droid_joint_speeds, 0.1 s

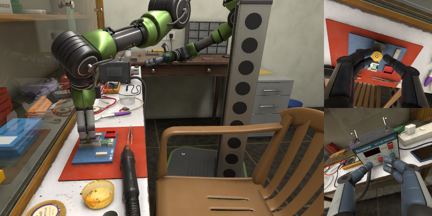R joints 6 -32 92 102 -65 -11, 379 -98 102, 92 30 -26, 24 -94 -25, 22, tips 0 -20 146, 12 19 146, -12 19 146. L joints 65 26 54 32 -105 54, 335 644 47, 0 0 -100, 47 -88 0, 22, tips 0 20 145, 12 -19 146, -12 -19 146. Torso joints 690. Base. Camera 23 1133 348, 20 -90 -38, -98 -22 2

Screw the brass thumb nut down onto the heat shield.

[0.01, 0.00, 0.00, -0.01, -0.01, 0.00, 0.82, 0.000, 0.000, 0.000, 0.000, 0.000, 0.000, 0.000, 0.000, 0.000, 0.00, -0.04, 0.08, 0.00, 0.01, 0.03, 0.97, 0.000, -0.015, -0.013, 0.000, 0.015, -0.011, 0.000, 0.009, -0.013, 0.000, 0.000, 0.000, 0.00]
